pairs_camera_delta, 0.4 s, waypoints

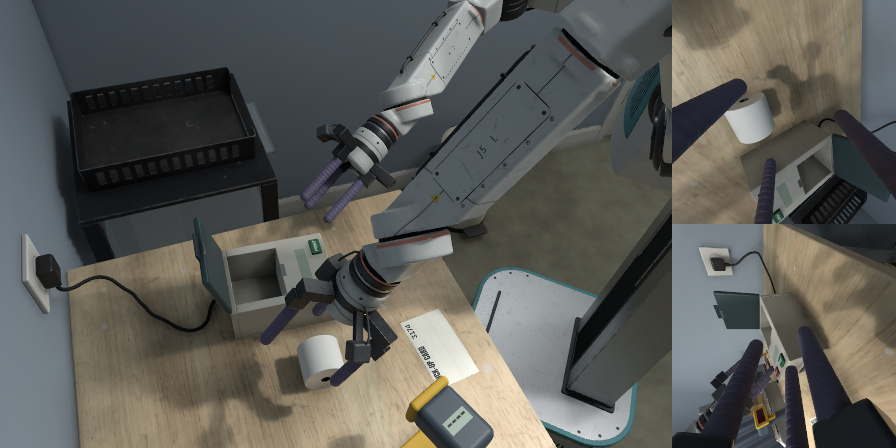R -36 -33 956, -66 74 -12, -32 -13 94, 49. L -40 167 786, -53 64 56, -82 -19 -55, 116. Camera 1694, 5 -65 -76

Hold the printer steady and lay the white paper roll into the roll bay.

R: position x=+0 y=+1 z=-2 | L: position x=+0 y=+2 z=-1 rotation rx=+0.0 ry=+0.1 rz=+0.0
